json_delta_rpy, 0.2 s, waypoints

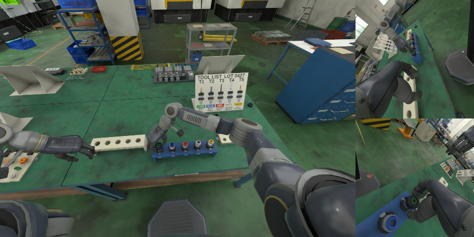R 427 69 143, 0 -1 -100, -44 90 -1, 46, tips 16 16 124, 23 77 125, 6 77 125, -10 40 66, -22 39 59. L 341 374 253, 0 0 -100, -25 97 0, 40, tips 15 -19 124, 24 -74 125, 7 -74 125, -10 -40 66, -21 -39 60. Base. Camera 110 -6 741, 64 -6 -77, -9 -100 0

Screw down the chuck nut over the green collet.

{"right": {"position": {"x": 1.3, "y": 1.9, "z": 1.1}, "rotation": {"roll": 0.5, "pitch": 0.1, "yaw": 51.8}, "thumb": {"thumb_x": 0.1, "thumb_y": 0.5, "thumb_z": 0.0}, "index": {"index_x": 0.5, "index_y": -0.2, "index_z": 0.0}, "middle": {"middle_x": 0.0, "middle_y": 0.8, "middle_z": 0.0}, "ring": {"ring_x": 0.0, "ring_y": -0.1, "ring_z": 0.0}, "little": {"little_x": 0.2, "little_y": 0.0, "little_z": 0.1}}, "left": {"position": {"x": 0.2, "y": 0.4, "z": -0.2}, "rotation": {"roll": 0.2, "pitch": -0.3, "yaw": 0.0}, "thumb": {"thumb_x": 0.1, "thumb_y": 0.5, "thumb_z": 0.0}, "index": {"index_x": 0.1, "index_y": 0.3, "index_z": 0.0}, "middle": {"middle_x": 0.0, "middle_y": 0.1, "middle_z": 0.0}, "ring": {"ring_x": 0.0, "ring_y": -0.1, "ring_z": -1.4}, "little": {"little_x": -0.2, "little_y": -0.4, "little_z": -0.4}}}
